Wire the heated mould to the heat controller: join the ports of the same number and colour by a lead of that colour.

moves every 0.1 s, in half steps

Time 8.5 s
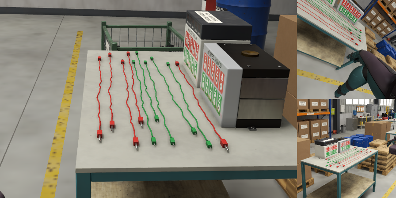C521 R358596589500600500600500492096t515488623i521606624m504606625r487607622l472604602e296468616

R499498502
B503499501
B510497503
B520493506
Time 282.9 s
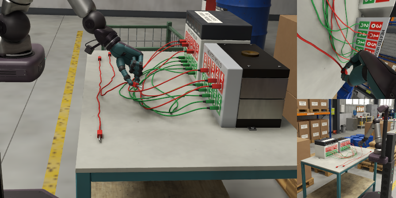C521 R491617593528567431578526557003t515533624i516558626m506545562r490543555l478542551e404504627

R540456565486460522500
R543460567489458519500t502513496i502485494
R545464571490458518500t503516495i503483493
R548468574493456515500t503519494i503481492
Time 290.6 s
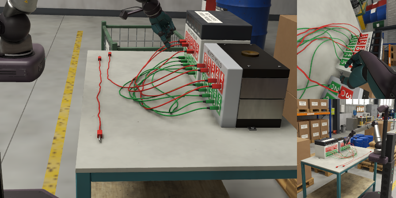C521 R519602660548586480513516598015t515526624i516568625m507543574r490540566l479539560e419515612

R444510604522534529500
R444512604521534528500
R443512606521534528500
R441512607519536527500
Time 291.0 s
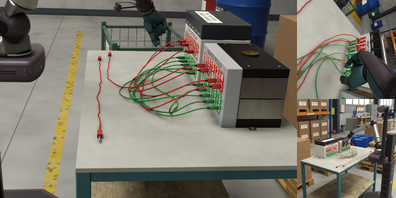C521 R509604677529594483530508595015t515526624i516568625m507543574r490540566l479539560e419511623

R440514609519538527500
R439514610518538525500
R437514612518538523500
R436514614520540520500
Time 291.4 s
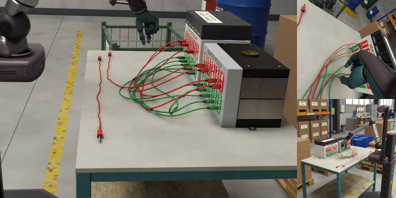C521 R498607696511599489549504587015t515526624i516568625m507543574r490540566l479539560e418508635

R435514615521540518500
R435516615523542516500
R433516614524540515500
R435516612527540512500
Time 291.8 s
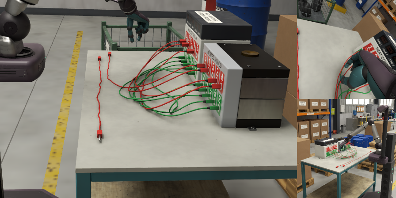C521 R487610716500600500567500574015t515526624i516568625m507543574r490540566l479539560e415507647

R433516611528540510500
R434516609529540509500
R433514608529538509500
R434514607532538509500
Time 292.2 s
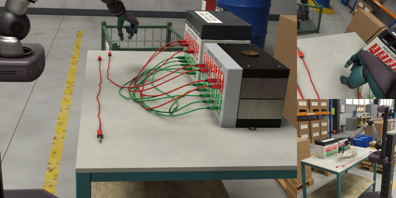C521 R476613735496599516583494556015t515526624i516568625m507543574r490540566l479539560e409506662

R434514607534536510500
R435516605532536511500
R437520604532534511500
R439528598531534513500
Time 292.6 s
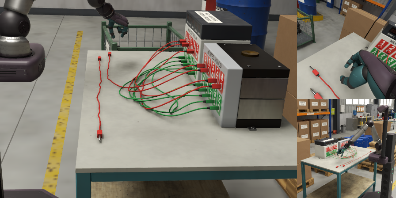C521 R466616753494594535593492536015t515526624i516568625m507543574r490540566l479539560e399508678

R445542587531534516500
R456564565528532516500
R470584542526530516500
R482588521521524512500
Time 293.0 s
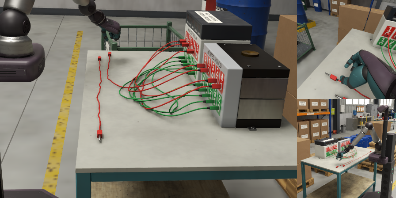C521 R458625766494586551598496517015t515526624i516568625m507543574r490540566l479539560e395515692

R492578506515518510500
R496550499
hold
R497506497502502501500
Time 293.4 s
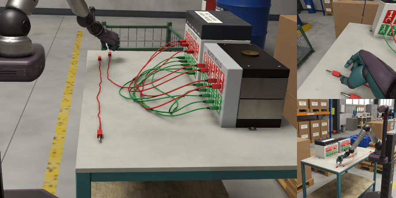C521 R457635768495582557600500509015t515526624i516568625m507543574r490540566l479539560e400520697

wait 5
R500498497
hold
hold
hold
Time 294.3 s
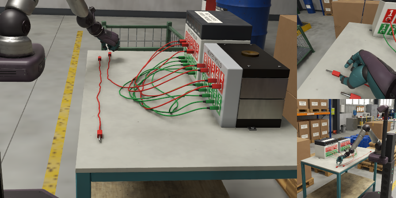C521 R457635768495582557600500509015t515526624i516568625m507543574r490540566l479539560e400520697

R497508513
R495520527
R495532537501502498500
R495536535
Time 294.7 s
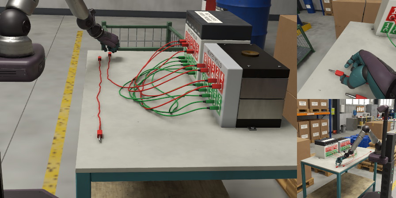C521 R457639772495582557600500508015t515526624i516568625m507543574r490540566l479539560e400523701

R495536525
R496532515
R498522506
hold
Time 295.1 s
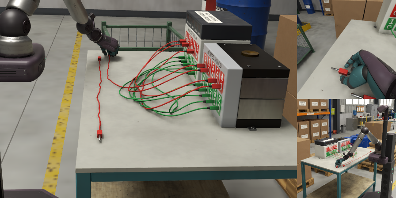C521 R456644775496582557600499508015t516526624i516568625m507543574r490540566l479539560e400528706

hold
hold
Rt499504500i500496500
hold
Ri500495500
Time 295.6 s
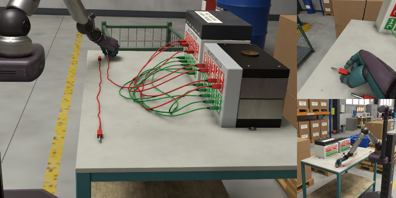C521 R456644775496582558600500508011t516528624i516565625m507543574r490540566l479539560e400528706

Rt499504500i500495500
Rt499504500i500495500
Rt499504500i500495500
Rt498505500i500495500
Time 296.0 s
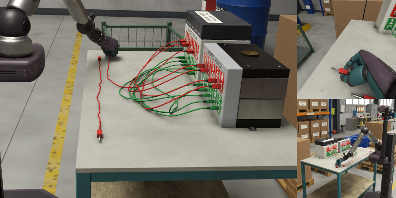C521 R456644775496582558600499508006t517531625i516560626m507543574r490540566l479539560e400528706

Rt498505500i500494500
Rt499504499i501495499
Rt500514495i502486494m500500498r500500498l500501498
Rt501523491i504478490m500500497r500500497l500500497
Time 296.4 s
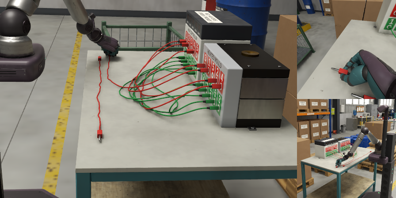C521 R456644775496582558600499508003t517532625i516557625m507544573r490540565l479539559e400528706

Rt501526489i504476488l501500497
Rt501526489i504476489m500500497r500500497l501500497
Rt501525490m500500497r500500497
Rm500500497l500500498
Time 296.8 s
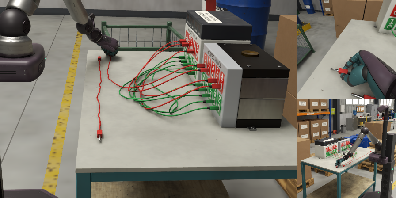C521 R456644775496582558600499508002t517534624i518557625m507544569r490540561l479539555e400529706

Rt502525490m500500497r500500497l500500498
hold
Rm500500497r500501497l500501498
hold
R501486496500502500500m500500497l500501498
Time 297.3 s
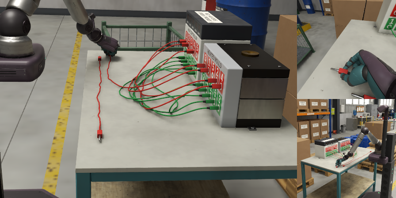C521 R456644775496582558600500508002t517534624i517557625m507544565r491541558l479540553e400529706

R503460490500504500500m500501498r499501499
R516436474502514501500t502522492i502479491m500501498r499501499l500501499
R533424452502528504500t502514496i501486495l500501499
R546424436504540508500t502511497i499488496m500501499r500501499
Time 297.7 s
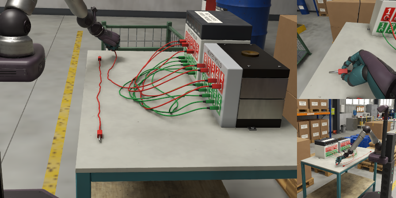C521 R459636772499582558600500501002t515534624i523557626m507545563r490541557l478541551e395524703

R555426428507546511500t504511497i495487495l500501499
R556430427508546512500t505514495i500485494r500502499
R556432427511546515500t504517494i502483493
R555434428513546516500t502520493i503481493
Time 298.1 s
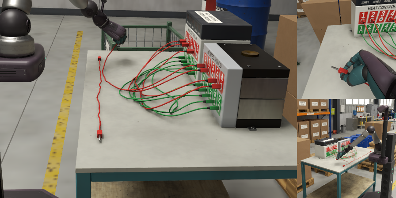C521 R470623759510579560596510472003t519533624i516558625m507545562r490543556l478542550e380523704

R553434430514544517500t501522492i504479491
R555438428513544516500t501524491i504477490
R559442427513546516500t500522492i504478491
R561450424510546516500t499514495i502486494
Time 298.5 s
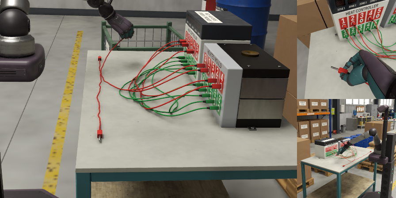C521 R480613747518576563584522450003t518534624i518558626m507545562r490543556l478542550e369528709

R563456422508546515500t499511497i500488496
R565462416505548512500
R566468415504548511500i502488496
R568476413498550509500
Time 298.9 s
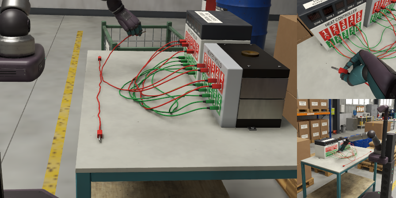C521 R490608736527575560568529433003t518533625i516558626m507545562r490543556l478542550e371534714

R570486413495550506500e545564546
R572494411492548504500e552574547
R572502411489548501500e561578543
R572508411487548500500e571578536
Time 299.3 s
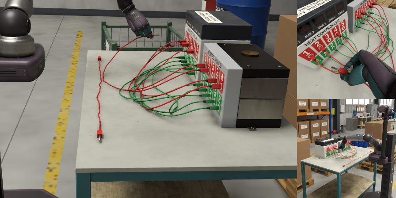C521 R504607719542579545543527414004t518533625i516558626m507545562r490543556l478542550e379545721

R575510414486548498500e578580531
R578514422486544498500e587580524
R581518438487540500500
R580522457490532499500
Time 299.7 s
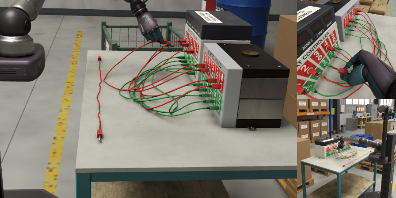C521 R518609707551582527520519404004t518533625i516558626m507545562r490543556l478542550e393558725

R578522479493526499500
R570522494496518499500
R563520503498512499500
R549516504
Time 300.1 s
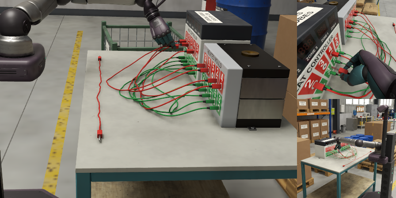C521 R530613706554582519509517402004t518533625i516558626m507545562r490543556l478542550e407566724

R527510502501504498500
R511502499
hold
hold
hold
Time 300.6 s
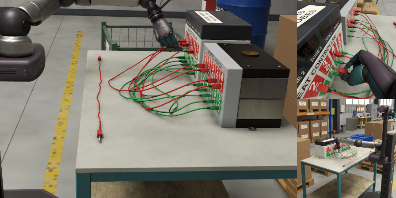C521 R532614706555582519508517402004t518533625i516558626m507545562r490543556l478542550e411568723

R503498497500490503500
R505498497499484504500
R511496496499484504500
R513498497
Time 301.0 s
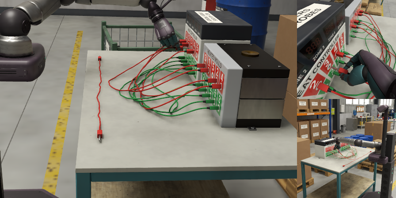C521 R534614706551583522515517403004t518533625i516558626m507545562r490543556l478542550e412566722

R514496499
R513498500t499512496
R516498500
R518498500
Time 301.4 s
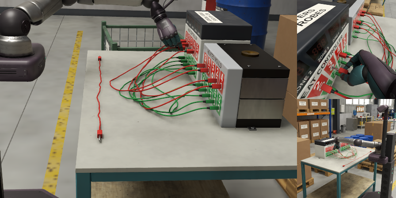C521 R536614707551583522516517403003t517533624i516558626m507545562r490543556l478542550e414566721

R516498500
hold
R501498498
hold
Ri502487495
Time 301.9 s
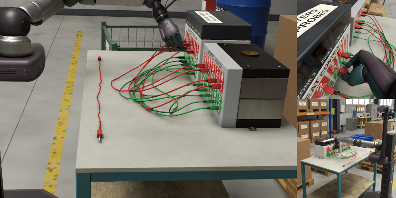C521 R538614707551583522516517403003t517534624i516558626m507545562r490543556l478542550e416567721

hold
R503498500t501517494i504481492m500500501l500500501
R512496502t501519493i504480492e517514496
R519496505t501518494i503481493e525516492
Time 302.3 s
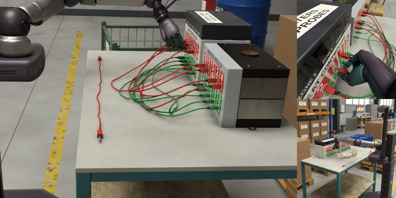C521 R539614707551583522516517403003t517534624i519558626m507545563r490543556l478542551e417567720

R526496509t501521492i502477490e529512488
R528496510t501525490i502474488m500500499l501500500e530508486
R529496509t503528488i506471485e531506484
R532496509t505530486i507467483e533506483
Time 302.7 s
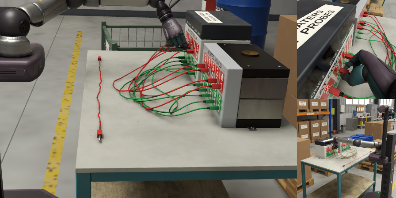C521 R543614708551583522515516403002t515535624i516559626m507545563r490543556l478542551e421569718

R532496509501498498500t506533484i508464480e533508483
R528496508
Rt506532484i508464480
R517498504t507532484
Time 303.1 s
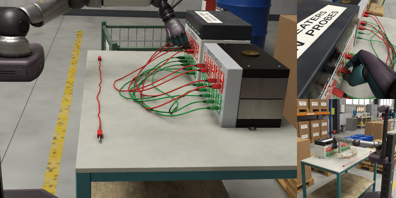C521 R544614708550584522515517403001t511536623i515560626m507545562r490543556l478542551e424569717

R506500500
R500500497
hold
hold
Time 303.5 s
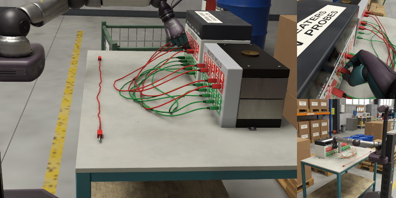C521 R544614708550583522515517403001t512536623i516559626m507545562r490543556l478542551e423569717

R504500498
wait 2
Rt503517494i503480493
Rt499500500i500499500
Rt500498500i500502500
Rt501496500i500504500
Rt502492500i499508499m500500502r500499502l500499501
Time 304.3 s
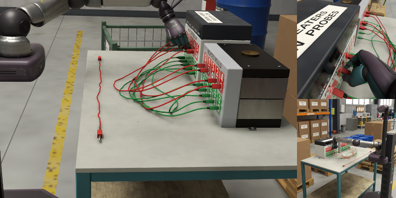C521 R545614708551583523516517403006t511533624i515562626m507545562r490543556l478542551e423569717

Rt503491500m500497504r500498505l501498505
Rt503494500i500504499m500498508r500499504l500499503
Rt502498501m500499504r500498506l501498506
Ri500499500m500499504r500499505
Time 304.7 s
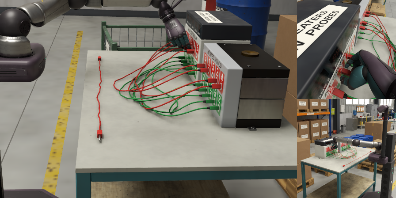C521 R545614708551583523516517403015t515525624i515568625m507543569r490542561l478540555e423569717

Ri500499500m500499503
R488490495m500499504l500500502
R471476491r500500502
R448458488500498500500
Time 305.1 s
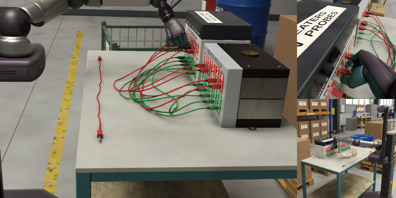C521 R543613708551583523516517403014t515526625i515568625m507542572r490541565l479539559e422568718

R428446484501492498500m499501501
R408440483501484496500e399440527
R392442485501474493500m500501501e374434525
R383454496499466489500m500501501e361432519
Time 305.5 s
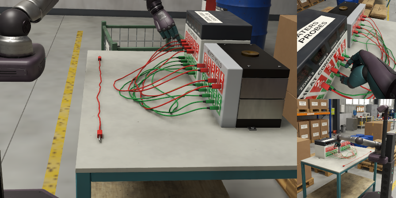C521 R530604706551582527524517404014t515526625i515568625m506543573r490541566l478539559e406558722

R382472510499462486500
R387494526500458484500
R394510536501458483500
R399518543501456483500
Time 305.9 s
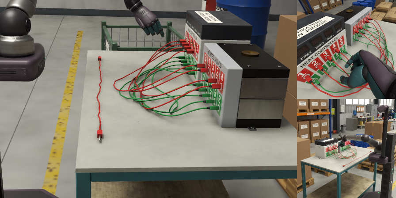C521 R511601709550577539547514413015t515526625i515568625m506543574r490541566l478539559e383546722

R401522547500456482500
R401524550499456483500
R401526550499456486500
R401526553496454489500
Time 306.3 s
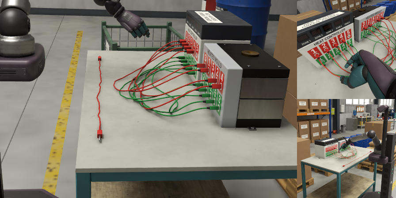C521 R495605718545573551569508428015t515526625i515568625m506543574r490541566l478539559e370532712

R401526553495454491500
R401524556494454495500
R400522557493452496500
R401522558491452498500
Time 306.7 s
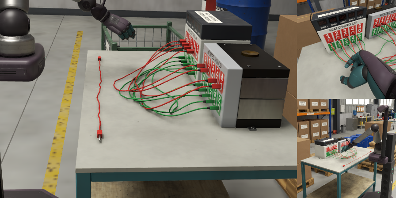C521 R478610727533573559585503448015t515526625i515568625m506543574r490541566l478539559e371515694

R401520558490452499500
R404522558487454503500
R406524557489454504500
R411532553489454504500
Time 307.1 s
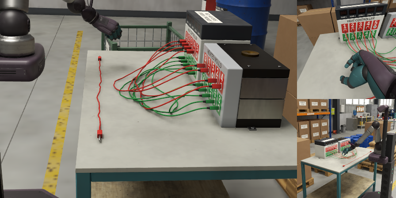C521 R461614737517577561596501472015t515526625i515568625m506543574r490541566l478539559e374509685

R418542548490452502500
R433558540489454501500
R453576528493456499500
R472584518496464499500
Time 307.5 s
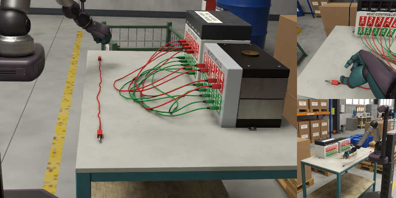C521 R449623744501581558600500498015t515526625i515568625m506543574r490541566l478539559e383508684

R486582507498470499500
R493562502500480500500
hold
hold
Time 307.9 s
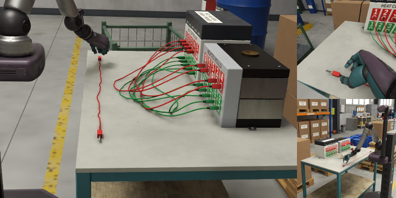C521 R447634746494582557599500512015t515526625i515568625m506543574r490541566l478539559e395513690

hold
R500500497
hold
R500502500
R498510514e492514519
